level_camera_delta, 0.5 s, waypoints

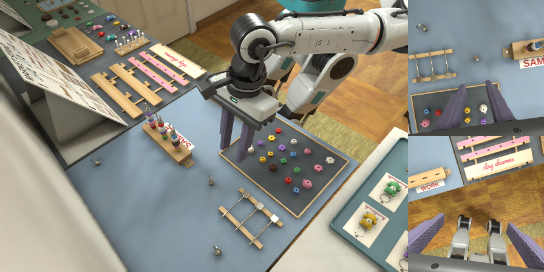R 35 303 824, 0 100 0, -30 0 95, 128. L 26 481 357, -12 99 -10, -66 -1 75, 40. Base. Camera 565, -6 77 64, 100 8 0

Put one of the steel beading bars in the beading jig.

R500500500500500500500 L505528409491499508476 B500500500
